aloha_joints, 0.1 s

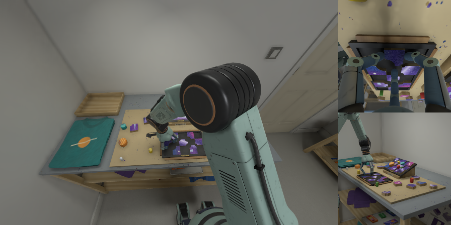R joints -31 30 109 -24 42 78, 389 187 39, 1 -22 -97, 88 -47 12, 48, tips 0 -35 146, 28 17 147, -25 14 146. Torso joints 270. Base. Camera 52 205 678, 68 -4 -74, -6 -100 0
[-0.538, 0.523, 1.906, -0.413, 0.739, 1.368, 0.34, 0.000, -0.035, 0.146, 0.028, 0.017, 0.147, -0.025, 0.014, 0.146, 0.270, 0.000, 0.000, 0.000]

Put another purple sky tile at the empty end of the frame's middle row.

[-0.539, 0.524, 1.906, -0.414, 0.738, 1.371, 0.38, 0.000, -0.038, 0.146, 0.030, 0.017, 0.147, -0.027, 0.015, 0.146, 0.270, 0.000, 0.000, 0.000]
